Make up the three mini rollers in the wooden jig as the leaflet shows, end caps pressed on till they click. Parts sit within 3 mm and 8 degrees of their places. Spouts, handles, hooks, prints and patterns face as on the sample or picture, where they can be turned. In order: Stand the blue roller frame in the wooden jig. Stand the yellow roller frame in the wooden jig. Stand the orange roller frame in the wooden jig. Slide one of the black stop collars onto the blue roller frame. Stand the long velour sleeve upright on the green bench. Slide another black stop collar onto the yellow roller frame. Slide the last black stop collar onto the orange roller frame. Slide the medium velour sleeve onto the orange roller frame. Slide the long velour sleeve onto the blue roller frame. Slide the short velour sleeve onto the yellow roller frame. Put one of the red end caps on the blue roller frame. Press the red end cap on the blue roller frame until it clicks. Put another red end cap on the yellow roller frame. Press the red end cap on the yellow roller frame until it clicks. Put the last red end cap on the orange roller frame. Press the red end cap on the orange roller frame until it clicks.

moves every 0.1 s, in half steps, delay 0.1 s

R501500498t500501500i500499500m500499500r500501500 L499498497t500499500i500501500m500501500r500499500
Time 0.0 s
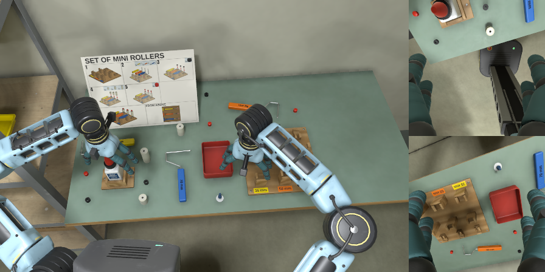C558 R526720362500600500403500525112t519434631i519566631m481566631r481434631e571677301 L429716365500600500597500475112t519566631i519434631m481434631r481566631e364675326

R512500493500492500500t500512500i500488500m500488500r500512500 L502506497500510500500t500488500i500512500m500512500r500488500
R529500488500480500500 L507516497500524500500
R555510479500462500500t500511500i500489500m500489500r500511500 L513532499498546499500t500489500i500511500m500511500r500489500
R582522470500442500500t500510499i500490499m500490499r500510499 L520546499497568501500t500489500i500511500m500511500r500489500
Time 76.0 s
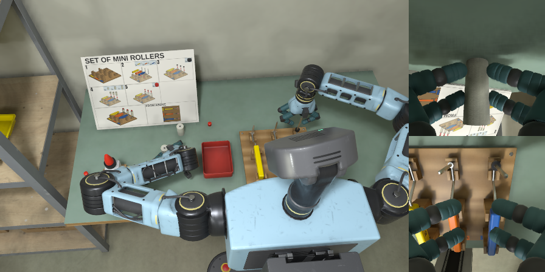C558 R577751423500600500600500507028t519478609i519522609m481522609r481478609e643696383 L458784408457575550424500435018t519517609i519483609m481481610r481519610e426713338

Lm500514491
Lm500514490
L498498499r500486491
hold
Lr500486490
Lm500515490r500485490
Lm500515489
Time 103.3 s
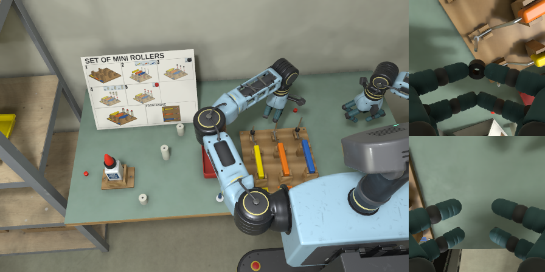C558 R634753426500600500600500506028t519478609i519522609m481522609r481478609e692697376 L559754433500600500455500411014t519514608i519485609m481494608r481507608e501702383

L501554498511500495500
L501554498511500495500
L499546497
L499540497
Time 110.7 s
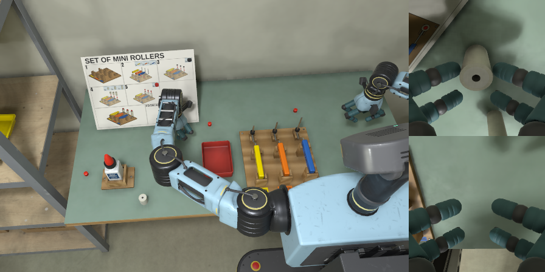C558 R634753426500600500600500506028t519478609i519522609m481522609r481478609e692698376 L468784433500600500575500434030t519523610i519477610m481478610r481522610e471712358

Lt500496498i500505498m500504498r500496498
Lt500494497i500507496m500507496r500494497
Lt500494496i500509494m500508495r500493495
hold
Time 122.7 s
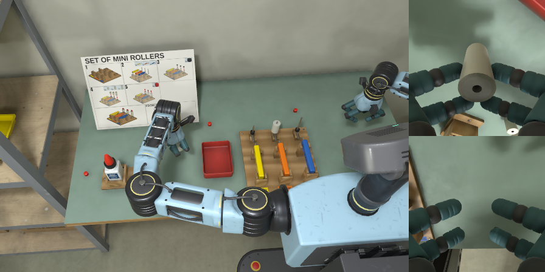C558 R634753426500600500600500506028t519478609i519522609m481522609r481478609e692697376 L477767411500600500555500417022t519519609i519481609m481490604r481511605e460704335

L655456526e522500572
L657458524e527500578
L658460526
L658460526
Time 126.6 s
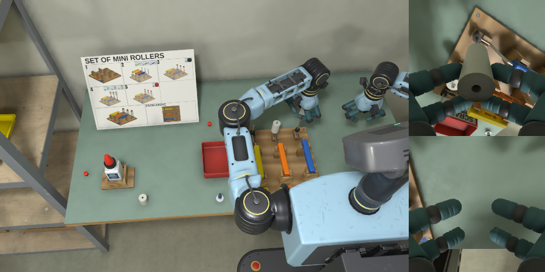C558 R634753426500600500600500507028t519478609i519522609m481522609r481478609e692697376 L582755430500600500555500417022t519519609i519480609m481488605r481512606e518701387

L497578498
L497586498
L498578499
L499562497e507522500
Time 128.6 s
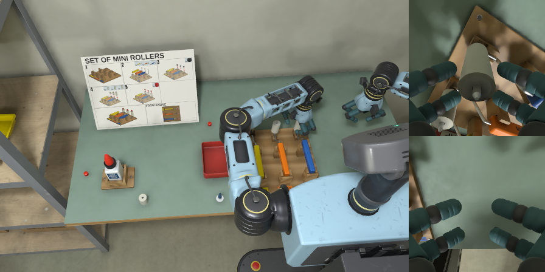C558 R634753426500600500600500507028t519478609i519522609m481522609r481478609e692698376 L582771430499600500556501417038t519527612i519473611m481474611r481526611e519709387

L498466496m500499500
L479444488
L446432474
L409432456
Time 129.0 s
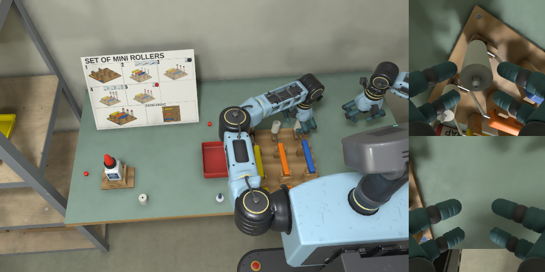C558 R635753426500600500600500506028t519478609i519522609m481522609r481478609e692698376 L581766429499600500555501417038t519527612i519473611m481473611r481526611e515706387

L382440443
L366448435e366476449
L359458431497500501500
L357466429
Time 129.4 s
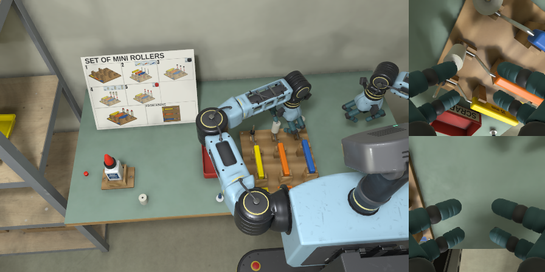C558 R634753426500600500600500506028t519478609i519522609m481522609r481478609e692698376 L560755419500600501555501417038t519527612i519473611m481473611r481526611e494702380

L357472429
L354478430
L354484427
L354488427e405492375
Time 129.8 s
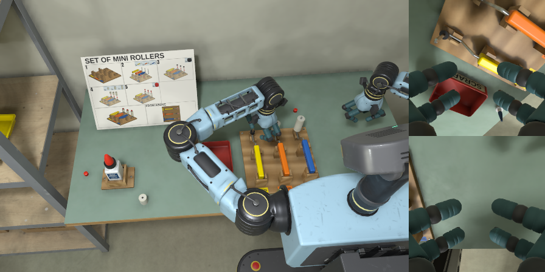C558 R634753426500600500600500506028t519478609i519522609m481522609r481478609e692698376 L539752410500600501555501417038t519527612i519473611m481473611r481526611e474702364

L354492427
L356496428
L356498428
L356500428
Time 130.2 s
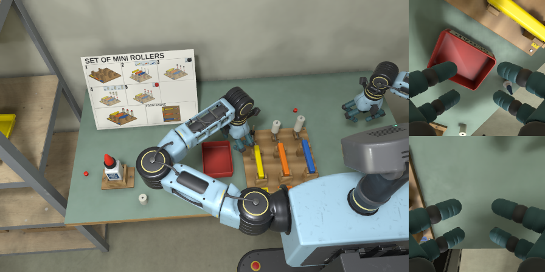C558 R634753426500600500600500506028t519478609i519522609m481522609r481478609e692697376 L516750399500600501555500417038t519527612i519473611m481473611r481526611e461701341

L356502428
L356508428
L356516428
L357526429e506498375
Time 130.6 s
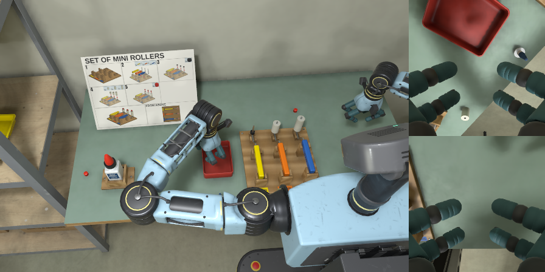C558 R634753426500600500600500506028t519478609i519522609m481522609r481478609e692697376 L490751386500600500555500417038t519527612i519473611m481473611r481526611e458699316

L359538431e515502387
L362548430e521500403
L365556432e521494421
L367564433e519494438
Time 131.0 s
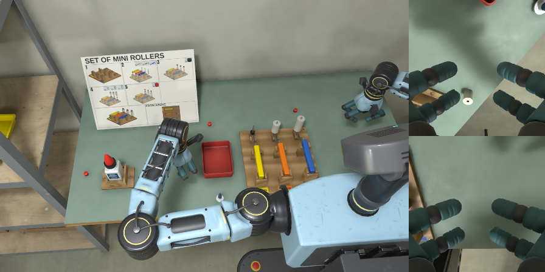C558 R634753426500600500600500506028t519478609i519522609m481522609r481478609e692698376 L470757377500600500555500417038t519527612i519473611m481473611r481526611e461699299

L368570434e516496453
L373574438
L381576440
L398568447
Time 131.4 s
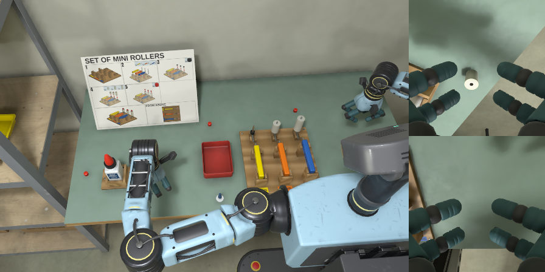C558 R634753426500600500600500506028t519478609i519522609m481522609r481478609e692698376 L449768367501600500555499417038t519527612i519473611m481473611r481526611e463699293

L421554457
L448536470
L471520483
hold
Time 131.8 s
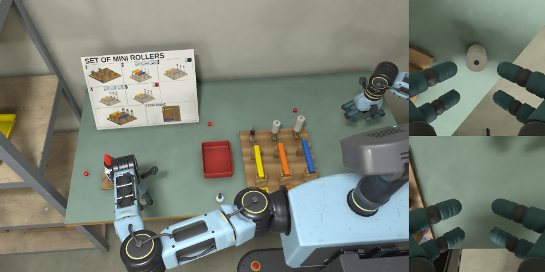C558 R634753426500600500600500506028t519478609i519522609m481522609r481478609e692698376 L437777361500600500555500417038t519527612i519473611m481473611r481526611e463698293

hold
L501498498500500500500
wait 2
L504514498
L504530498
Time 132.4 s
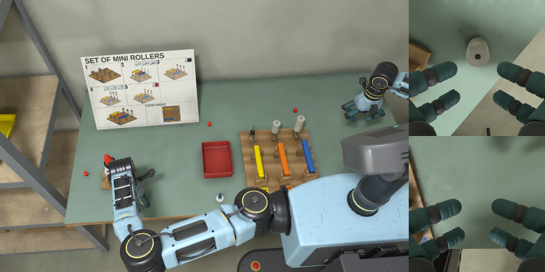C558 R634753426500600500600500506028t519478609i519522609m481522609r481478609e692698376 L436778361500600500555500417038t519527612i519473611m481473611r481526611e463698293

L504544498
L501548498
L501542498
L502530497
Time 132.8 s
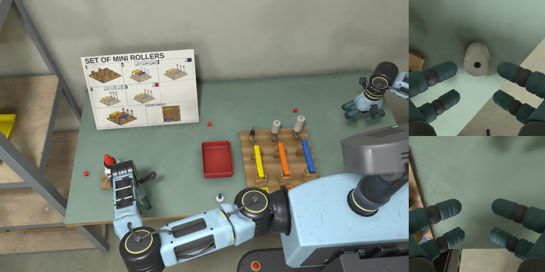C558 R634753426500600500600500506028t519478609i519522609m481522609r481478609e692698376 L436785361500600499555499417038t519527612i519473611m481473611r481526611e462699296

L502516497
hold
hold
hold
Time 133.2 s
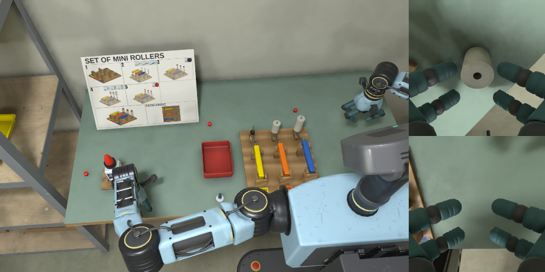C558 R634753426500600500600500506028t519478609i519522609m481522609r481478609e692698376 L436788361500600500555500417038t519527612i519473611m481473611r481526611e461699297

hold
hold
L504498501
hold
L506498499
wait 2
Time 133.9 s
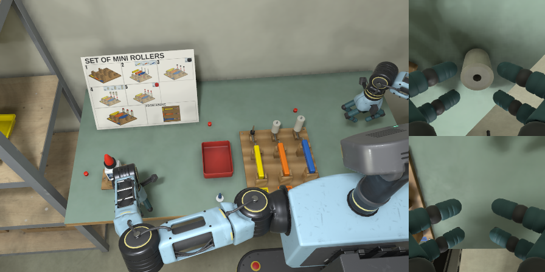C558 R634753426500600500600500506028t519478609i519522609m481522609r481478609e692698376 L437788361500600500555500417038t519527612i519473611m481473611r481526611e462699297

hold
Lt500496498i500504498m500504498r500496498
Lt500490498i500510498m500510498r500491498
Lt500493499i500507499m500507499r500493499
Lt500497498i500505498m500505498r500495498
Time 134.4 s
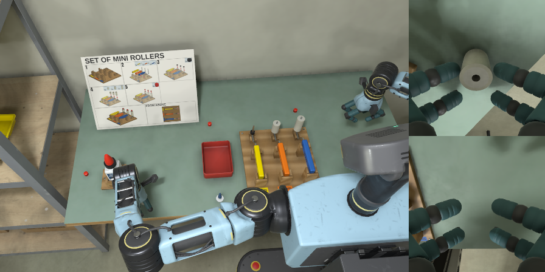C558 R634753426500600500600500506028t519478609i519522609m481522609r481478609e692698376 L437788361500600500555500417025t519520610i519479610m481480610r481520609e462699297

Lt500497497i500507496m500506496r500494496
Lt500494496i500510494m500508495r500492495
L503494499i500509495
L504476501t500494497m500505498r500494498e503504488
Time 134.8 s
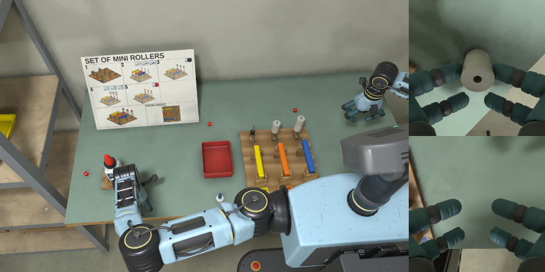C558 R634753426500600500600500506028t519478609i519522609m481522609r481478609e692698376 L437788361500600500555500417023t519520609i519481609m481486606r481514605e462699297

L513454506r500497499
L544442527
L579444550
L612452570
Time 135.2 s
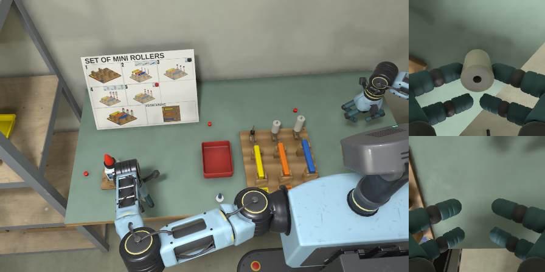C558 R634753426500600500600500506028t519478609i519522609m481522609r481478609e692698376 L444779366500600500555500417023t519519608i519481609m481489605r481511605e462699295

L629460581
L636464585
L637466586
L637466586
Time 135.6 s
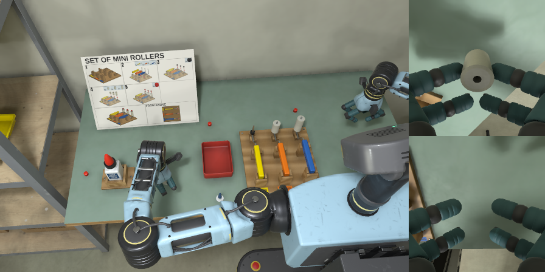C558 R634753426500600500600500506028t519478609i519522609m481522609r481478609e692698376 L463774378499600499555500417023t519519608i519481609m481489605r481511605e459700304

L637466586
L637466586
L638466584
L638466584
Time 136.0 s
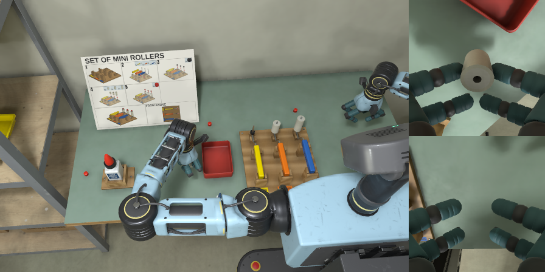C558 R634753426500600500600500507028t519478609i519522609m481522609r481478609e692698376 L485769392499600499555500417023t519519608i519481609m481489605r481511605e458702322

L638466584e523504640
L637466586e538498642
L637464586e549492640
L637466586e563490637
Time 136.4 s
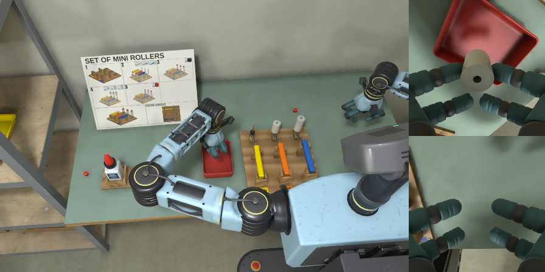C558 R634753426500600500600500507028t519478609i519522609m481522609r481478609e692697376 L507764407500600499555499417023t519519608i519481609m481489605r481511605e463702345

L637466586
L632466583
L624468577
L602474563
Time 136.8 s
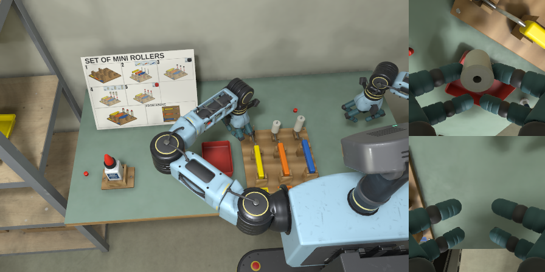C558 R634753426500600500600500507028t519478609i519522609m481522609r481478609e692697376 L529758421499600499555499417023t519519608i519481609m481489605r481511605e476701366

L576482545
L543488526
L519494510
hold
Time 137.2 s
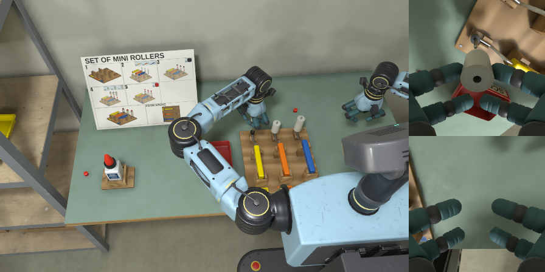C558 R634753426500600500600500507028t519478609i519522609m481522609r481478609e692697376 L539756427500600499555500417023t519519608i519481609m481489605r481511605e484700373

hold
hold
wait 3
L497500498
hold
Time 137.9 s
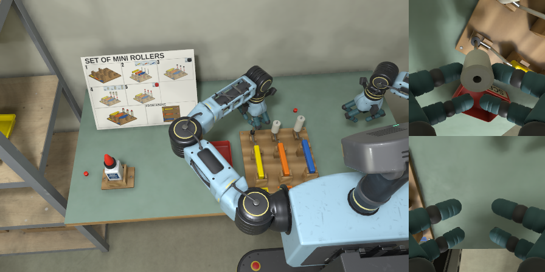C558 R634753426500600500600500506028t519478609i519522609m481522609r481478609e692698376 L539756427500600500555500417023t519519608i519481609m481489605r481511605e484700373

hold
hold
L499500497
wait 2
L499520497502500501500
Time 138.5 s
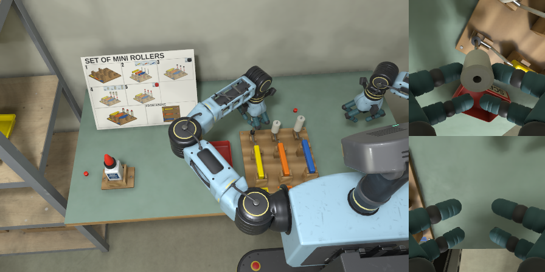C558 R634753426500600500600500506028t519478609i519522609m481522609r481478609e692698376 L538756427500600500555500417023t519519608i519481609m481489605r481511605e484701373

L498540499
L498550499
L498546499t500495498i500509495
L501538498
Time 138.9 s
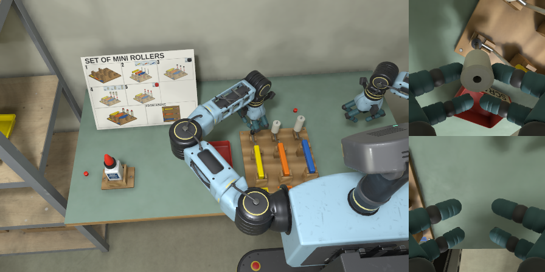C558 R634753426500600500600500506028t519478609i519522609m481522609r481478609e692698376 L538764427499600500555500417023t519520609i519481609m481489605r481511605e484703373

L499536497
L499546497
L499556497e507514504
L499558497e508514506
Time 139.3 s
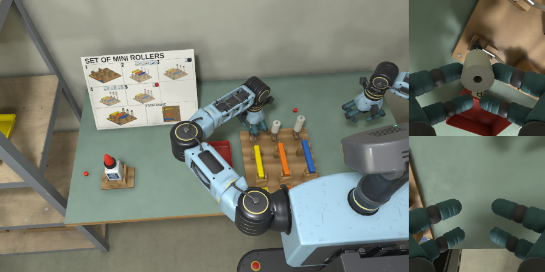C558 R634753426500600500600500506028t519478609i519522609m481522609r481478609e692698376 L538772427499600500555500417023t519520609i519481609m481489605r481511605e484706373

L501550498e506518502
L501532498e503514499
L499516497
hold
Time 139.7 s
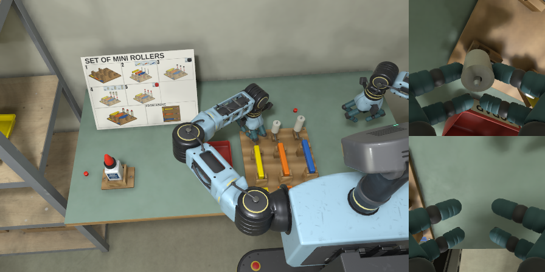C558 R634753426500600500600500506028t519478609i519522609m481522609r481478609e692697376 L538777427499600500555500417023t519520609i519481609m481489605r481511605e485708374

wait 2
Lt500497499i500504498
Lt500501500i500500501
Lt500502500i500498500m500498500r500502500
Lt500504500i500496500m500495500r500504500
Lt500507503i500492502m500488504r500512504
